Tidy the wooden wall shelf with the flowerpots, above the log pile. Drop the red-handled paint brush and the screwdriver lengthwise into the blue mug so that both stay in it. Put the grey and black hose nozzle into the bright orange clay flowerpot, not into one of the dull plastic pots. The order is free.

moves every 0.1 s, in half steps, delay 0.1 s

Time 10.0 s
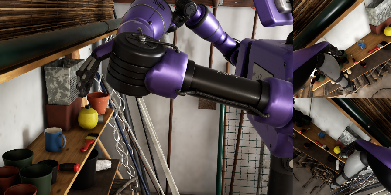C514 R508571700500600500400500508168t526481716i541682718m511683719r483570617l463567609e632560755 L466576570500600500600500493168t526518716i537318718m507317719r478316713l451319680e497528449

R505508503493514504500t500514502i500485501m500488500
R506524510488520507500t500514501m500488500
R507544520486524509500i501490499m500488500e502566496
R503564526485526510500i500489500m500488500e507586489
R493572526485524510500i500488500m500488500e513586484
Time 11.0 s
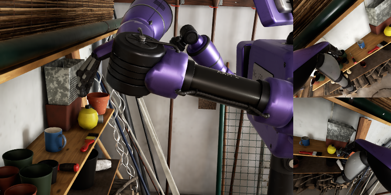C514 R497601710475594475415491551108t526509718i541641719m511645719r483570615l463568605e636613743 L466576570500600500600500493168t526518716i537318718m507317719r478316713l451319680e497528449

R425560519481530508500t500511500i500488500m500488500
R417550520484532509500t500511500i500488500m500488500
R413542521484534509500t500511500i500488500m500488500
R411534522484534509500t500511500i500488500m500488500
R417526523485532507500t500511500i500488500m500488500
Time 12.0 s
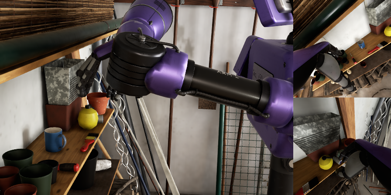C514 R451619722456584467456512589044t526544718i541613720m511614719r483570615l463568605e606614740 L466576570500600500600500493168t526518716i537318718m507317719r478316713l451319680e497528449

R424520537488536502500t500507498i500496499m500495498r500501497l501501497e393516459
R427520543490538501500t500505500i501500500m501500500r500500501l500500499e394504461
R433522548492538499500t500507499i500498499m500498499r500500499l500500499e397506456
R441524547492534499500t501510498i499497499m500497499r500501495l500501496
R449526542493532501500t499500500i500502500m500501500r500500501l501500501
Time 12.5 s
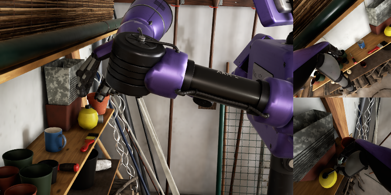C514 R431626733450582472487524596031t527553717i541610718m511611718r483571613l462569602e583615731 L466575570500600500600500493168t526518716i537318718m507317719r478316713l451319680e497528449

R463528534498526501500i500503501
R477522522501516502500t499495502r500500504l500500503
R493510511503508503500m500501501r500500501l500500501
R501500504
hold
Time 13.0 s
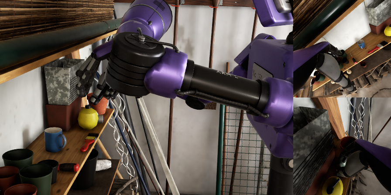C514 R425630739447581477498527596037t526551718i541613719m511613719r483570616l462569604e577617727 L466576570500600500600500493168t526518716i537318718m507317719r478316713l451319680e497528449

hold
hold
hold
R507496502
hold
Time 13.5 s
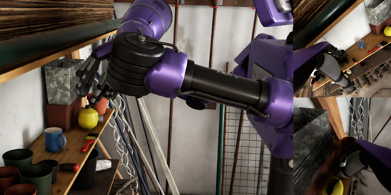C514 R425630739446581477499526597037t526551718i541613719m511613719r483570616l463568605e577617727 L466576570500600500600500493168t526518716i537318718m507317719r478316713l451319680e497528449

hold
hold
R499516498
R493530495499502498500
R489538493
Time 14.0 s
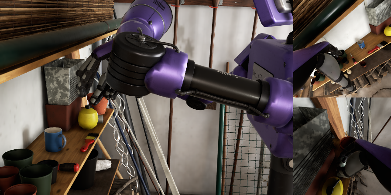C514 R424634739447581477499526596037t526551718i541613719m511613719r483570616l463568605e577618726 L466575570500600500600500493168t526518716i537318718m507317719r478316713l451319680e497528449

R486534493t500504500i500496500m500496500
R489528493t500505499i500498499m500498499r500500499l501500499
R493520495t500503500i500497500m500497500r499500500l501500500
R499512498t500505499i500498500m500498500r500500499l501500499
R502504499t501508498i500496499m500496499r500501495l500501496
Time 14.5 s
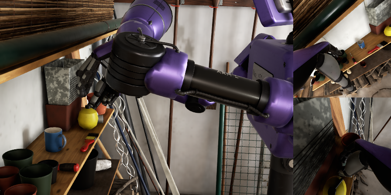C514 R421641737447582477500527596029t526555718i541610719m511610719r482570615l463568604e575621723 L466575570500600500600500493168t526518716i537318718m507317719r478316713l451319680e497528449

Rt500499500i500499500m500499500r500500501l500500501
Rt500501501i500497500m500496500r500500502l500500501
Rt499506501i500491501m500491501
Rt501507498i499497499m500497499r500500499l501500499
Rt499500500i500499500m500499500r499500500l501500500
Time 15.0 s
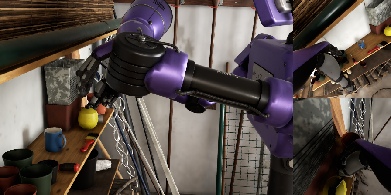C514 R421641737447581478500526596018t526560718i542603720m511603720r483570615l463569604e575621723 L466575570500600500600500493168t526518716i537318718m507317719r478316713l451319680e497528449

Rt501509497i499497498m500497498r500500498l501500498
Rt501516496i499491498m499491497r500500495l501501496
R504494499t502523492i498488496m499489495
R504478502t502522493r500500495l501501496e472488492
R503458503r500501495l501501496e466478494
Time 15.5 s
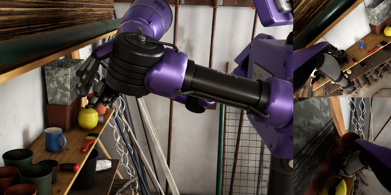C514 R421640737446581478500526596015t526561717i541602719m511602719r483570610l463570599e575620724 L466576570500600500600500493168t526518716i537318718m507317719r478316713l451319680e497528449

R504442507t503522493m500490496r500501495l501501496
R505440509r500501495l500501496
R506448510r500501495l500501496
R503462510
R504478507r499501496l500501496
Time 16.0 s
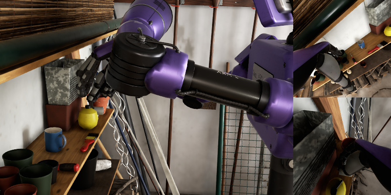C514 R421627740447582478500526596015t526561717i541602718m511602718r483571602l463571593e572614725 L466575570500600500600500493168t526518716i537318718m507317719r478316713l451319680e497528449

Ri499491498r499502497
hold
Rr499502498l500501498
R503498500r499502498l500501499
hold
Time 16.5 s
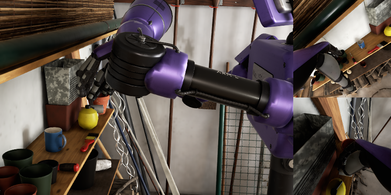C514 R421626740447581478500526596015t526561717i542602719m511602719r482574598l461573589e572614725 L466576570500600500600500493168t526518716i537318718m507317719r478316713l451319680e497528449

R510488502504500505500
R522468508511500509500
R538452518517502514500
R548444523523500518500
R550442528525498518500e553494529
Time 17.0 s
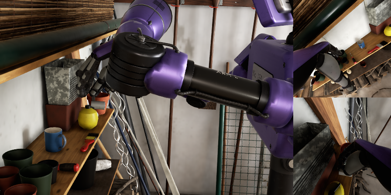C514 R427617744438578489498513599015t526561717i542602719m511602719r482574598l461573589e582615731 L466575570500600500600500493168t526518716i537318718m507317719r478316713l451319680e497528449

R548442533528496518500e554488530
R540442545527494517500e551484530
R529444559526490512500e544478528
R507452577522488508500e528474521
R485466591514486504500e501476510
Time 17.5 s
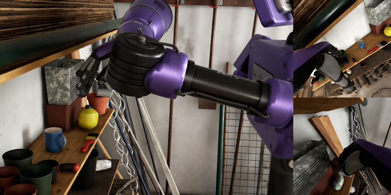C514 R433602758428570503491486599015t526561717i542602719m511602718r482574598l461573589e602607742 L466575570500600500600500493168t526518716i537318718m507317719r478316713l451319680e497528449

R468486592506486500500e473486499
R461502585500490497500e451496489
R464510566499494498500e442506481
R472512547498498501500e444514477
R486510527e452518477
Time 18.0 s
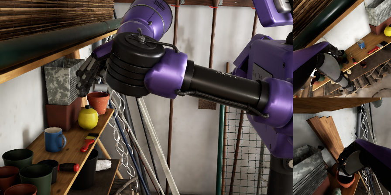C514 R423603777432573495478487597015t526561717i542602719m511602718r482574598l461573589e598602743 L466576570500600500600500493168t526518716i537318718m507317719r478316713l451319680e497528449

R498504510
R504500502
hold
L504498499
R503514503503500500500
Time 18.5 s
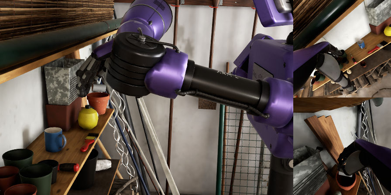C514 R422603778431572497480486597015t526561717i542602719m511602718r482574598l461573589e598603742 L466576570500600500600500493168t526518716i537318718m507317719r478316713l451319680e497528449

R503538503504498499500
R501560502504500502500
R504574502
R504576502e485538479
R506570500500500500500
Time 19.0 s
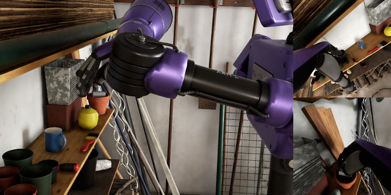C514 R422619778430572498480483596015t526561717i542602719m511602718r482574598l461573589e601608741 L466576570500600500600500493168t526518716i537318718m507317719r478316713l451319680e497528449

R506556500
R507542499
R506526500
hold
hold
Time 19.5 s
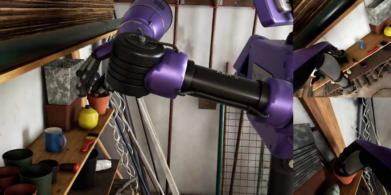C514 R422630778430572498479483596015t526561717i542602719m511602718r482574598l461573589e603612740 L466576570500600500600500493168t526518716i537318718m507317719r478316713l451319680e497528449

hold
R506498500
hold
hold
R507498502
hold
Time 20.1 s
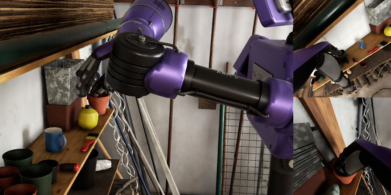C514 R422630778431572498479483596015t526561717i542602719m511602718r482574598l461573589e603612740 L466576570500600500600500493168t526518716i537318718m507317719r478316713l451319680e497528449

hold
hold
hold
hold
hold
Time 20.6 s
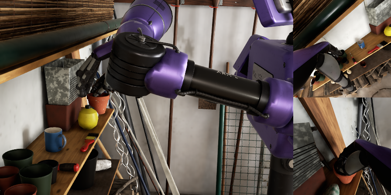C514 R422630778431572498479483596015t527561717i542602719m511601718r482574598l461573589e603612740 L466576570500600500600500493168t526518716i537318718m507317719r478316713l451319680e497528449

Rt502515496i499494498m499495498
Rt500504499i500499499m500499499
R506498500t500499500i500501500m500501500l500500501
Rt500498500i500503500m500503500l500500501
Rt500497500i500503500m500504500l501500500
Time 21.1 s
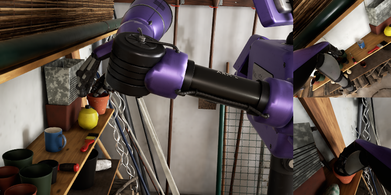C514 R422630778431572498480483596019t527559718i542603719m511603718r482574598l460573590e603612740 L466576570500600500600500493168t526518716i537318718m507317719r478316713l451319680e497528449

Rt500495500i500506500m500506500r500499502l501499501
Rr500499503l502497505
Ri500504500m500504501r501497511l502495507
Rt500499500r501498508l500499507
Rl500499504
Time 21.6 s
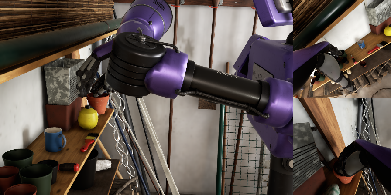C514 R422630778431572498479483596030t527554718i542610719m511610719r483571607l462569596e603612740 L466576570500600500600500493168t526518716i537318718m507317719r478316713l451319680e497528449

R507494502r500500504l500500503
R513478503l501500503
R517460501r500500504l501500503
R518448500r500500504l501500503
R517450501l501500503e472486498
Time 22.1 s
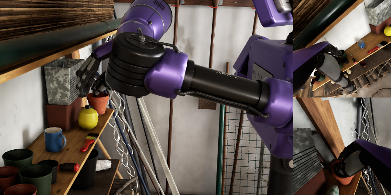C514 R424623778430572498480483596030t527554718i542610719m511610719r483571613l462569601e604610741 L466575570500600500600500493168t526518716i537318718m507317719r478316713l451319680e497528449

R514458501r500499503l501500502
R510470502l501499502
R507486502
hold
hold
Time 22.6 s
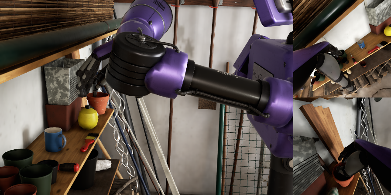C514 R425616778431572498480483596030t527554718i542610719m511610719r483570616l463568604e604606743 L466576570500600500600500493168t526518716i537318718m507317719r478316713l451319680e497528449

Rt500499500i500502501
Rt499489503i499515504m499492494
Rt499466504i496536505m498471468
Rt500450502i489558500m498469440
Rt501447497i490554495m499476430
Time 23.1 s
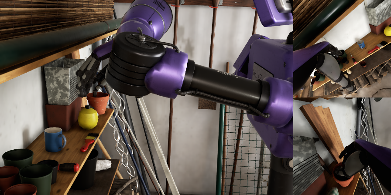C514 R425616778431572498479483596066t526522722i538647724m509582685r483570616l463568604e604606743 L466576570500600500600500493168t526518716i537318718m507317719r478316713l451319680e497528449

Rt502465496i490534493m500495452
Rt501478496i494513496m501500480
Rt500489497m502500491
Rm502500492
Rt499498499
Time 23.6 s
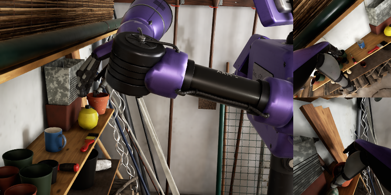C514 R425616778431572498479483596120t527482716i527680718m511576633r483570616l463568604e604606743 L466576570500600500600500493168t526518716i537318718m507317719r478316713l451319680e497528449

R506498500t499510501i499495501
R509496492505494496500t499519502i499488501
R510496478509486489500i500487501
R519494448514480488500t500513500i500492499
R524492417517478489500t500512500i500491499
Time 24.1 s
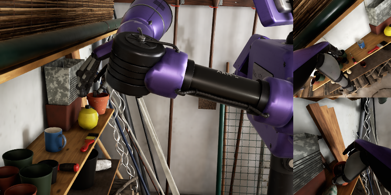C514 R427616773435576497470478593093t526501718i526666720m511576630r483570616l463568604e607603745 L466576570500600500600500493168t526518716i537318718m507317719r478316713l451319680e497528449

R524494399517480489500t500512500i500489500e486498499
R522494395515480490500t500513500i500488500
R516496395512480490500t500511500i500488500
R515498396511480488500t500510500i500488500
R511498394510480487500t500509500i500488500
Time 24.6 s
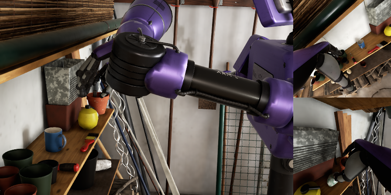C514 R432616745443582499453468582066t526520718i526647719m511576630r483570616l463568604e609600746 L466576570500600500600500493168t526518716i537318718m507317719r478316713l451319680e497528449

R508498391511478485500t500509500i500488500e439520478
R505502391511478485500t500509500i500488500e435520476
R502504391511478485500t501509498i500488493e429524471
R500508391511476483500t500509492i500488486
R497508390513474481500t500509488i502488480
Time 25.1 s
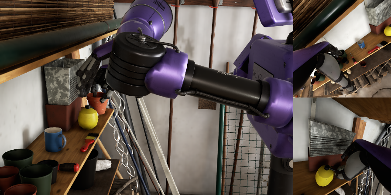C514 R433618716455589501435466568041t527535715i527626712m511576630r483570616l463568604e598603742 L466576570500600500600500493168t526518716i537318718m507317719r478316713l451319680e497528449

R495514392513474481500t500506488i502489486
R495518392512474480500t500501496i502490493
R494524393513474478500t501501498i501497498e408518452
R492528394513474478500t502509493i500496499e408514449
R491532396512474480500t502508496m500500499r499500499
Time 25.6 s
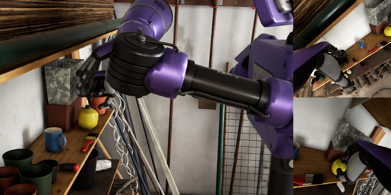C514 R432625688472596507416472546027t527542703i529614698m511576630r483570616l463568604e579606733 L466576570500600500600500493168t526518716i537318718m507317719r478316713l451319680e497528449

R492536397510474478500t500507498i501493498m500500496r499501496l500501497
R493544401510474478500t500498499i500499500m499500500r499500500l501500500
R494550406509476479500t500499497i500498499
R495554407509476479500t501506495i501493498m500500498r500501497l501500498
R498558410509478479500t501503497i500501501m500501501r500500501l500500501e436514439
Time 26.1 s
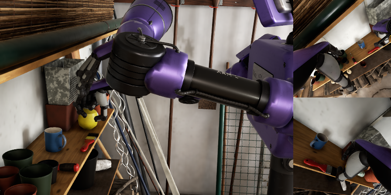C514 R431638662492599514403489523019t528547698i530610697m511575628r482570614l463568603e560610719 L466576570500600500600500493168t526518716i537318718m507317719r478316713l451319680e497528449

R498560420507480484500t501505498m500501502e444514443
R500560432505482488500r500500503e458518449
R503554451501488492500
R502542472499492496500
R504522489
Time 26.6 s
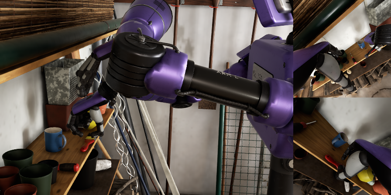C514 R430653646503598520400501509016t529552696i530612698m511576630r482570616l463568605e551613710 L466576570500600500600500493168t526518716i537318718m507317719r478316713l451319680e497528449

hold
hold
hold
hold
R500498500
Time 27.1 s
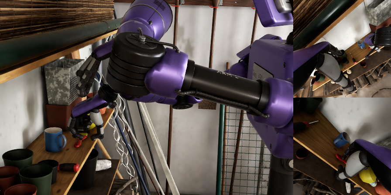C514 R431654646502598519400500508016t529552696i530612698m511576630r482570616l463568605e552614710 L466576570500600500600500493168t526518716i537318718m507317719r478316713l451319680e497528449

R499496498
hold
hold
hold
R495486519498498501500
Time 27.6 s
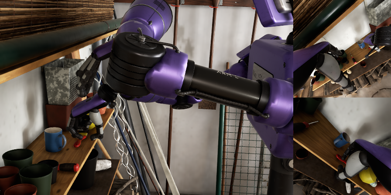C514 R430654646502598519400500509016t529552696i530612698m511576630r482570616l463568605e552614710 L466576570500600500600500493168t526518716i537318718m507317719r478316713l451319680e497528449

R487478540498496501500
R467482551498494501500
R453498550498492501500
R456512534501494502500
R469516519
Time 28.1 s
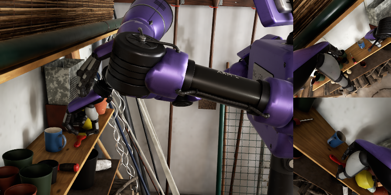C514 R421653657502598518400502503016t529552696i530612698m511576630r482570616l463568605e552610712 L466576570500600500600500493168t526518716i537318718m507317719r478316713l451319680e497528449

R487512503
R498500501502500506500
R504496499
hold
R503502500
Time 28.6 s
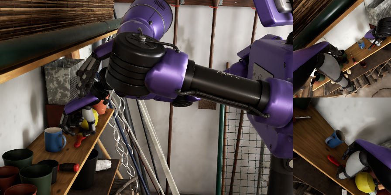C514 R419654658500598519400500502016t529552696i530612698m511576630r482570616l463568605e552611712 L466575570500600500600500493168t526518716i537318718m507317719r478316713l451319680e497528449

R503516500
R504532499t500503500i500496500
R504538499t500503499i500497499m500500499r500500499l501500499
R503532500t500503500i500496500m500500501r500500499l501500500e494510487
R503518500t500502499i500497498m500500499l501500499
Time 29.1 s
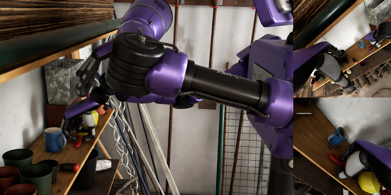C514 R419662658500598520400499502012t529555695i530609697m511576629r483570615l463568604e554614712 L466576570500600500600500493168t526518716i537318718m507317719r478316713l451319680e497528449

R506506500498500501500t501505499i501495499m500500495r500500495l500501496
Rt501507498i501494498m500499494l501501495
R504504499t501508498i501492498m500500494r500500495l501501496
Rt501511497i502490497m500500494r500501495l501501496
Rt501510497i502490497m500500494r500501495l501501496
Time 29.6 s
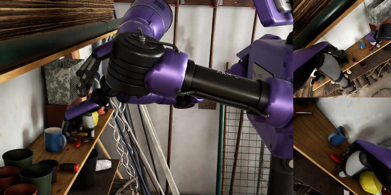C514 R419662658499598519400498502003t530561694i531603695m511576622r483570609l463570599e555614712 L466576570500600500600500493168t526518716i537318718m507317719r478316713l451319680e497528449

Rt501511496i502489496m500500495r500501495l501501496
R504494499t500511496i501488496m500500495r500501495l500501496
R503480497m500500495r500501495l500501496
R503466495t501509497i502490496m500501495r499501495l500501496
R502456490t502510497i502490496m500502497r499502497l500501497
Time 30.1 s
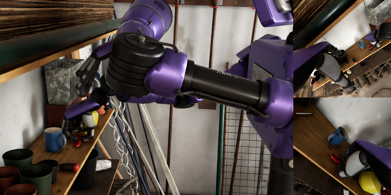C514 R419659657499598519400499502000t530563694i531602696m511576613r483572601l462572592e554613713 L466576570500600500600500493168t526518716i537318718m507317719r478316713l451319680e497528449

R502460490t501509498i501491497m500502498r499502498l500501498
R501466489t501510497i501490496m500502498r500503498
R501476492t501511496i502489495l500501499
Rt501512495i502487494
Rt502514495i503486494r499501499
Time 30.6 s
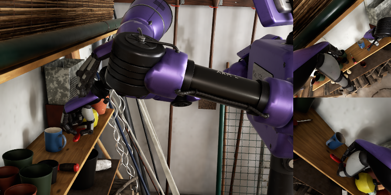C514 R419652655499598519400499502001t530563695i531602697m511579610r483575598l461573589e551610711 L466576570500600500600500493168t526518716i537318718m507317719r478316713l451319680e497528449

hold
Ri503486493
R503488497497504503500
R502470493491508508500
R500452487483510514500
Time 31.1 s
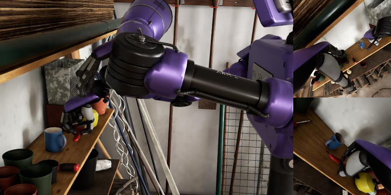C514 R418649654497599516400497505000t530564695i532602698m511579610r482575598l461574589e552611712 L466576570500600500600500493168t526518716i537318718m507317719r478316713l451319680e497528449

R497444484477514516500
R496444485474516516500
R493446485473516518500
R489446483474516519500e499516490
R489446483474518519500e496516485
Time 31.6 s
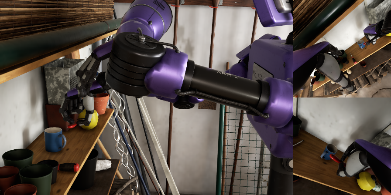C514 R415635649481598494404483522000t530564695i532602698m511579610r482575598l461574589e556614714 L466576570500600500600500493168t526518716i537318718m507317719r478316713l451319680e497528449

R489446483473518518500
R490446485473516518500
R489450483474516519500
R486450486476518518500
R487454485476518518500i502485492r500501499
